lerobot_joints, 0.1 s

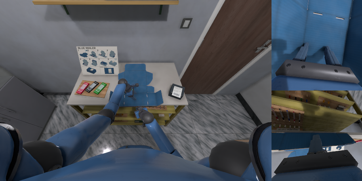R joints -31 -13 110 -5 -55 7, 449 -15 850, 61 28 -74, -42 91 0, 0. L joints -12 31 53 25 -80 99, 601 9 820, 0 -43 -90, -100 0 0, 56. Torso joints 713. Base. Head 0 55. Camera 99 0 1628, 58 0 -82, 0 -100 0
{"right_j1.pos": -30.5, "right_j2.pos": -13.1, "right_j3.pos": 109.8, "right_j4.pos": -4.8, "right_j5.pos": -55.2, "right_j6.pos": 6.9, "right_grip.pos": 0, "left_j1.pos": -12.0, "left_j2.pos": 31.4, "left_j3.pos": 53.2, "left_j4.pos": 25.3, "left_j5.pos": -79.8, "left_j6.pos": 98.6, "left_grip.pos": 59, "t1.pos": 713.1, "forward.pos": 0.0, "left.pos": 0.0, "turn_left.pos": 0.0, "pan.pos": 0.0, "tilt.pos": 55.0}

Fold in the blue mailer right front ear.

{"right_j1.pos": -30.6, "right_j2.pos": -15.2, "right_j3.pos": 110.0, "right_j4.pos": -4.4, "right_j5.pos": -54.0, "right_j6.pos": 7.8, "right_grip.pos": 0, "left_j1.pos": -12.2, "left_j2.pos": 31.3, "left_j3.pos": 51.8, "left_j4.pos": 25.1, "left_j5.pos": -78.6, "left_j6.pos": 98.0, "left_grip.pos": 60, "t1.pos": 712.6, "forward.pos": -0.2, "left.pos": 0.0, "turn_left.pos": 0.0, "pan.pos": 0.1, "tilt.pos": 55.0}
